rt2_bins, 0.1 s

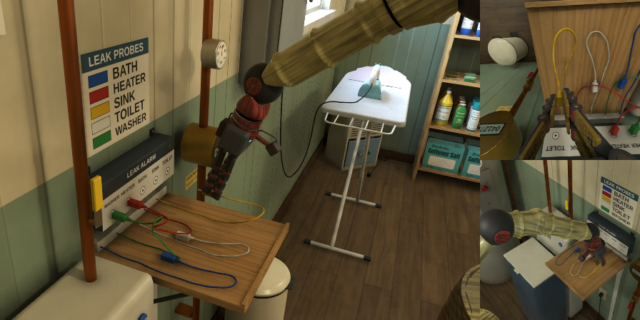R 699 -174 87, 33 -4 -94, 12 99 0, 14. Camera 456 694 589, 19 -88 -43, -97 -25 7

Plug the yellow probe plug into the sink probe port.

0 145 134 132 128 128 128 255
